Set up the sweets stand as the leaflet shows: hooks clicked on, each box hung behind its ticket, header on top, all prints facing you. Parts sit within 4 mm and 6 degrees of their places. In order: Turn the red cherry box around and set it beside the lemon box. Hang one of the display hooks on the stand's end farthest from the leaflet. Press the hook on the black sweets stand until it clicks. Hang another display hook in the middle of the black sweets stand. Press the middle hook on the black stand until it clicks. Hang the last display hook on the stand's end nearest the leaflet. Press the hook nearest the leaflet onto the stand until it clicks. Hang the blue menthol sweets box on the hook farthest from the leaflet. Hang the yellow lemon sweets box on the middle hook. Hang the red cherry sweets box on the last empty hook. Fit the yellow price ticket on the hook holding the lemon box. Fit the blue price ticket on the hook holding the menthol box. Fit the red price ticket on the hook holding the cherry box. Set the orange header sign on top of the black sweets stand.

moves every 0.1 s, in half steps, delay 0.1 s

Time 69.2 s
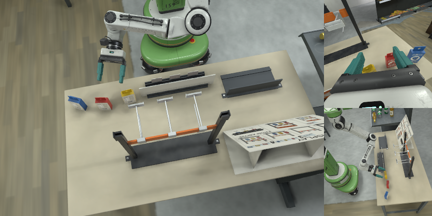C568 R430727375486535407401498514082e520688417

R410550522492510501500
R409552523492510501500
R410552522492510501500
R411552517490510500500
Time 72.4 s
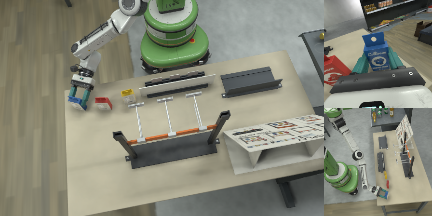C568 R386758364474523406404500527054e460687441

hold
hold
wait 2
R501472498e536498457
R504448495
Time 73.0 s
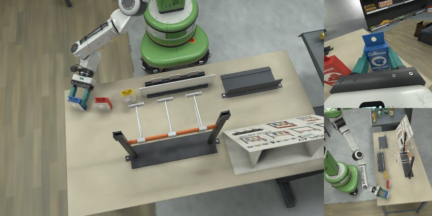C568 R386758364474523406404500527054e460687442

R523434480500498500500
R540426465500494500500
R557428448500492500500
R567436443500490500500
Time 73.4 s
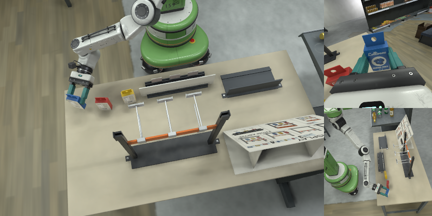C568 R391745360476523406403500525054e476685426

R577444446500488500500
R585452452500486500500e572486459
R595462462499482502500e573490470
R602474475500480500500e575500482
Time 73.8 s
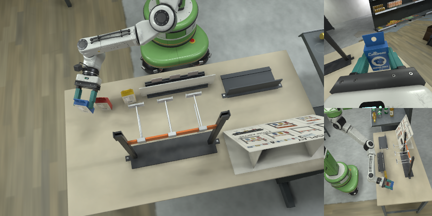C568 R407733348484524404401500517054e492683416

R610488488498480499500e577508491
R611498497498480499500
R609508506500480500500
R610512511500478500500
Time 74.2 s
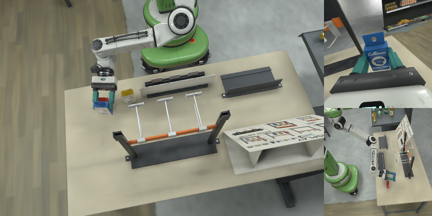C568 R430730345497523403400500503054e509684413

R609514516498478499500
R608518517498478499500
R592516495499482502500
R571512466499486502500
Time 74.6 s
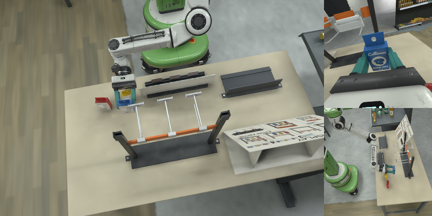C568 R453733348512523404401500487054e524687416

R544508456
R520502460
R508500473
R502500484
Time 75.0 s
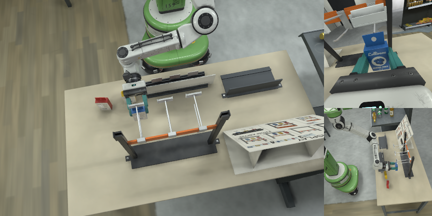C568 R464735340518523404402500481054e528687416

hold
hold
hold
R501498496500500497500
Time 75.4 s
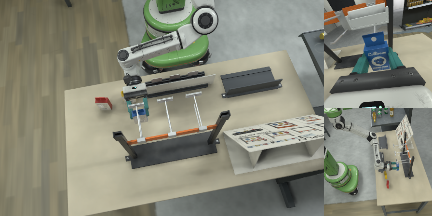C568 R464735338518523404402500481054e528686416

R503498490
R505498484
R505500481
R504504475
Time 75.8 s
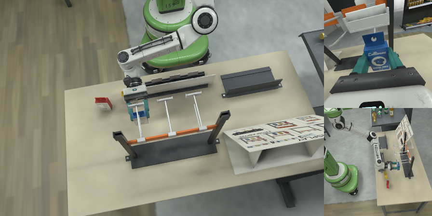C568 R465735335518523404402501481054e528686415

R505506471
R508502463
R509500459
R509500459
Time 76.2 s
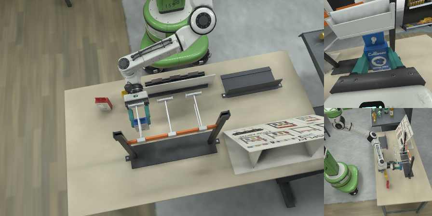C568 R466736328519523404402501481054e526685414

R508502463
R505502476
R501502488500502500519
R501500496
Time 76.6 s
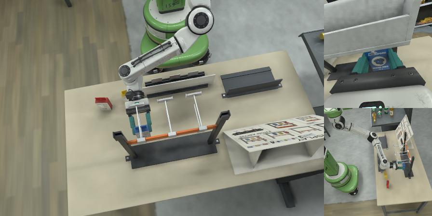C568 R468737321518523404402501481054e523683413

R501500498500500500500
hold
hold
hold
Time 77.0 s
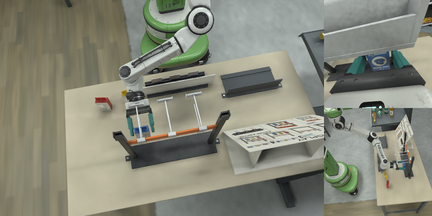C568 R468737321518523404402501482073e523683412

hold
hold
R494498528e509500502
R489498557
R485494579
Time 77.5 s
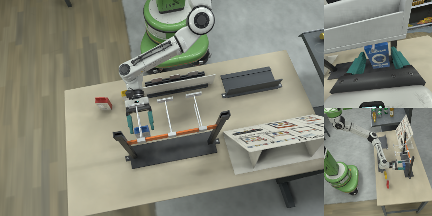C568 R467736325518523404402501482073e524683413

R482490592500500500509
R479484597
R474480596500498500500
R460476588500494500500
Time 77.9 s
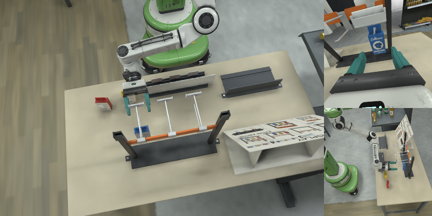C568 R463734345517523404402501482074e529687416

R448474578498492499500
R442490579497492500500
R448510584499492502500
R457532586500494500500
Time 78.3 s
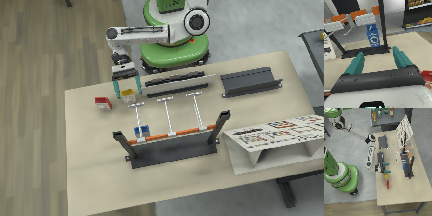C568 R452731363522523405403500477082e522691419

R464544583e459550554
R471552581498498499500e471570584
R474558576500498500500e477572599
R481562554499498502500e479560593
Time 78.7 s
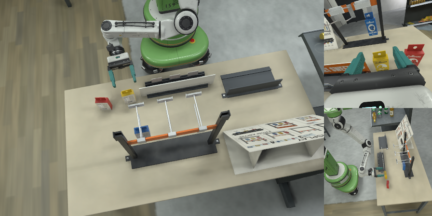C568 R445741381525523406403500474082e513702431

R491562526e481536564
R501548496e488514526
R506526479
R506512479
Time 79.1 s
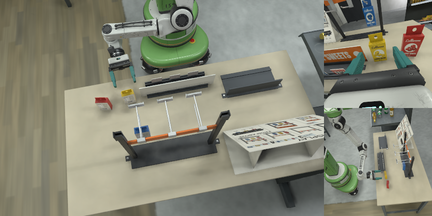C568 R444753384526522406404500473082e509710444

R503504487
R502502494
hold
hold
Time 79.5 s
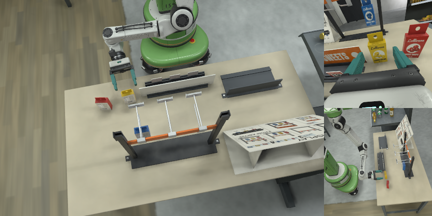C568 R444754382525522406404500474082e509710444

hold
R505504484501500498488
R509512469
R511514463
R508514466
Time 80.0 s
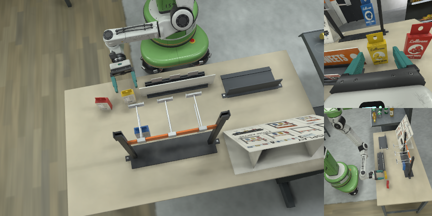C568 R445755378526523406404500474081e509709443

R509512469
R508512473
R505506484
hold
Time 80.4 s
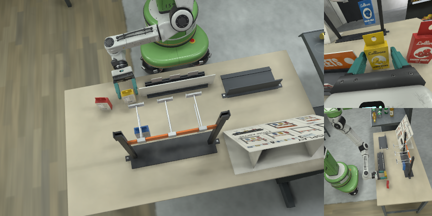C568 R447758372526523406404500474070e508708441

hold
R500500500500500500460
R500500500500500500460
R500498500500500500460
R500498500500500500460
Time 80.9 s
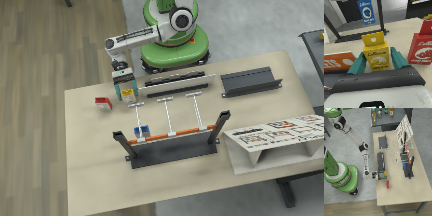C568 R447758371526523406403500474068e508708441

R500500500500500500460
R500500500500500500490
R500500500500500500490
R500500500500500500490
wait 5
R503474500
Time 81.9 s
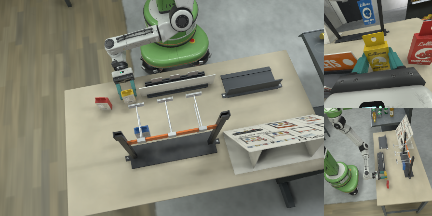C568 R447758371526523406403500474054e508708441

R511448496
R537438485
R561444476500502500500
R580454468500504500500
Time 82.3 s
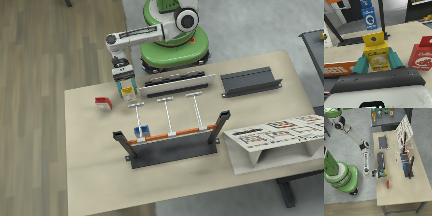C568 R451750369525523406403500474054e515707439

R590464465498506499500
R591470467498506499500
R591470467500504500500
R589472463500504500500
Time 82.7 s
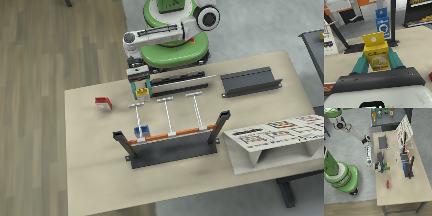C568 R469741362521523405402501478054e536703437

R584474459500504500500
R570478448500504500500
R551484436
R530492445
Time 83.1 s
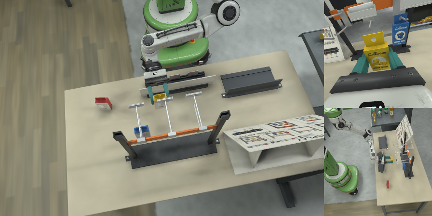C568 R487736353518523404402501482054e553695435

R515498461
R505500476
R501498488
R501498496
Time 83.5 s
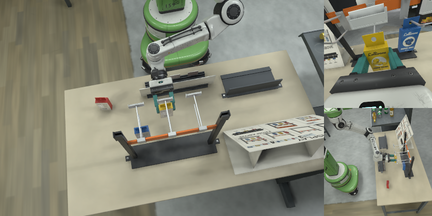C568 R491735343518523404402500482054e554692432

hold
hold
hold
R501498496
R502498491
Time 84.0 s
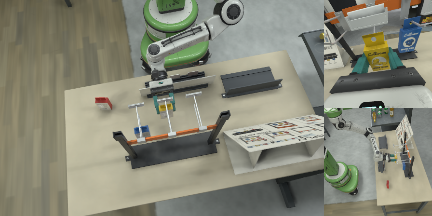C568 R491735343518523404402500482054e554692432

R502498484
R503498480
R505502476
R506506472
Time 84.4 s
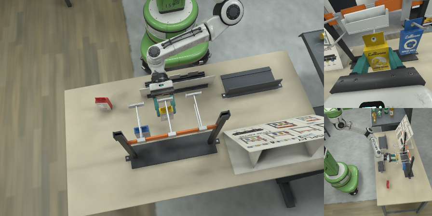C568 R492735339518523404402500482054e553691430

R505504464
R507502458
R509500459
R507502465
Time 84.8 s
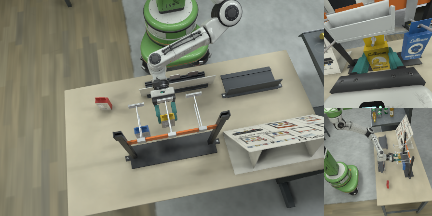C568 R493736332518523404402501481054e551690427

R505502476
R503502487501500498519
hold
R500498500500500500500
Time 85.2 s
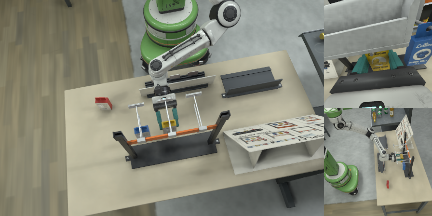C568 R495736326518523404402501481054e549689425

hold
hold
R500500500
hold
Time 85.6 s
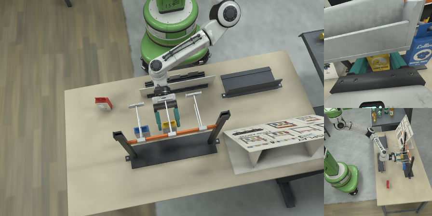C568 R495736326518523404402501481068e549689425

hold
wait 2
R494500528
R488498559
R485494582
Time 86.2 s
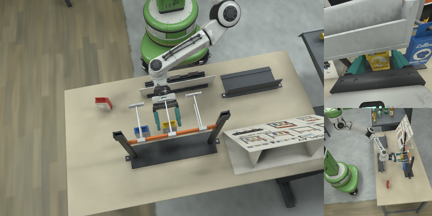C568 R494736328518523404402501482073e550689426

R481490594500500500509
R472486599
R461484594498502499500
R436490574498504499500
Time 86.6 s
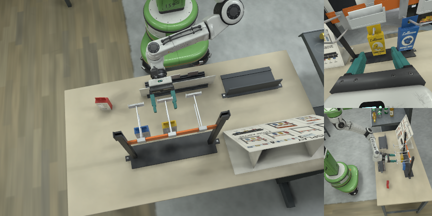C568 R490734348518523404402501482073e555693433

R413496554500504500500
R403500544500506500500
R401502540499506502500
R401508540499506502500
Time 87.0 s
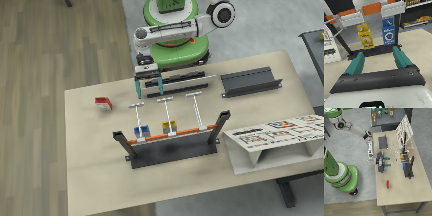C568 R473733361514523404401501486082e546698434

R401514540500508500500
R403518541500508500500
R404524540500508500500
R407530539500508500500
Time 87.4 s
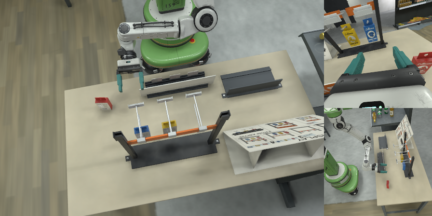C568 R452736370509523403400500491082e529704435

R407534539499508502500
R407538539499508502500
R410540535500506500500
R423544512500506500500
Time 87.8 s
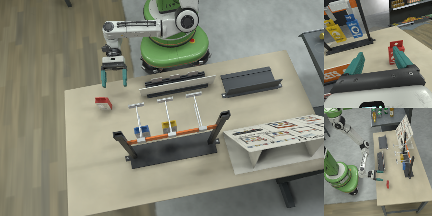C568 R431743378504523403400500496082e511707439

R439544488500506500500
R465532470
R487520467
R499510472
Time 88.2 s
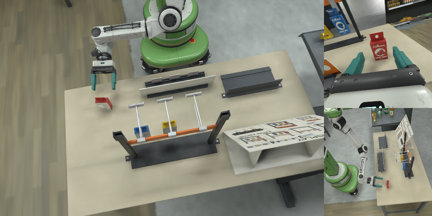C568 R418752378502522403400501499082e496705440

R501506483
hold
hold
hold
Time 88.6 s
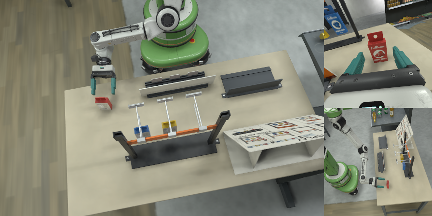C568 R418754374501523403400500499082e494704439

R501504483
R500510467500500500488
R499514462
R500514464
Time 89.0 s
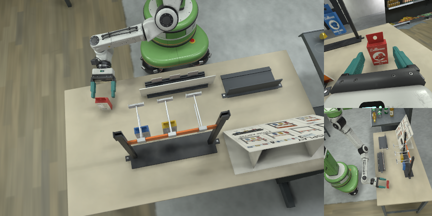C568 R418756369501522403400500499082e493703438

R501512466
R500510470
R499508484
R499502494
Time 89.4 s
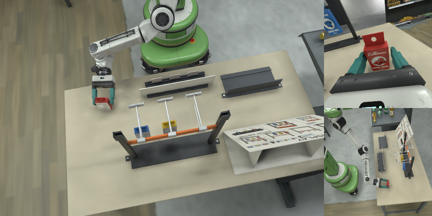C568 R418758362501522403400500499070e489701436

hold
R500498500500500500460
R499498502500500500460
R499498502500500500460
